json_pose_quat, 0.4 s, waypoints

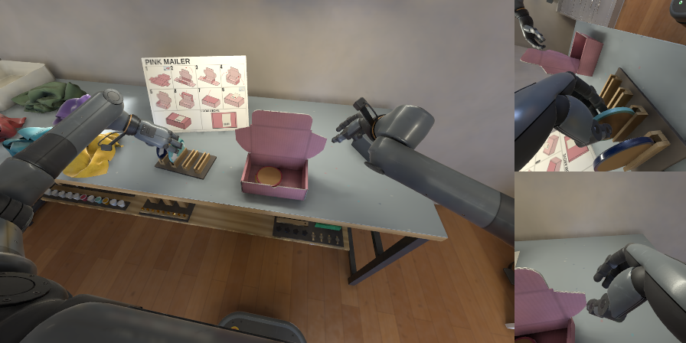R 643 -146 205, 24 52 -82, 91 -42 0, 30, tips 17 23 124, 26 70 125, 6 70 124, -13 40 67. L 610 412 89, 50 -6 -87, 13 99 0, 16, tips 17 -30 123, 25 -63 124, 6 -62 124, -13 -40 67. Base. Head 10 50. Camera 126 13 609, 63 11 -77, 17 -98 0
{"right": {"position": [0.643, -0.146, 0.205], "rotation": [0.161, -0.804, -0.514, -0.253], "gripper": 0.030, "thumb": [0.017, 0.023, 0.124], "index": [0.026, 0.070, 0.125], "middle": [0.006, 0.070, 0.124], "ring": [-0.013, 0.040, 0.067]}, "left": {"position": [0.610, 0.412, 0.089], "rotation": [0.258, 0.064, 0.964, -0.016], "gripper": 0.016, "thumb": [0.017, -0.030, 0.123], "index": [0.025, -0.063, 0.124], "middle": [0.006, -0.062, 0.124], "ring": [-0.013, -0.040, 0.067]}, "base": [0.000, 0.000, 0.000], "head": [0.174, 0.874]}

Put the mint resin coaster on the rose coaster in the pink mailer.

{"right": {"position": [0.643, -0.146, 0.206], "index": [0.026, 0.070, 0.124], "middle": [0.006, 0.069, 0.124], "ring": [-0.013, 0.041, 0.067]}, "left": {"rotation": [0.260, 0.063, 0.964, -0.015], "gripper": 0.005, "thumb": [0.017, -0.036, 0.123], "index": [0.025, -0.056, 0.124], "middle": [0.006, -0.056, 0.124], "ring": [-0.013, -0.040, 0.066]}, "base": [0.000, 0.000, -0.001]}
